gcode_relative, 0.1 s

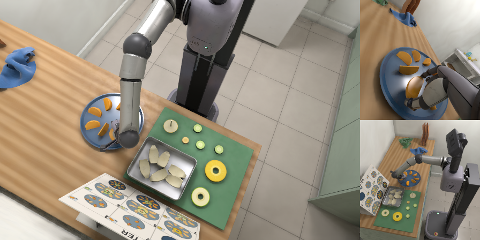R 540 -161 48, 14 -15 -98, -71 -70 0, 37, tips 13 6 104, 12 74 105, 5 38 54, -9 36 49. Base. Camera 800 160 1016, -42 -11 -90, -44 89 10

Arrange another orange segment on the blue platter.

G91 G1 X0.0 Y0.0 Z-6.0 A0.0 B0.0 C0.0 S21.7
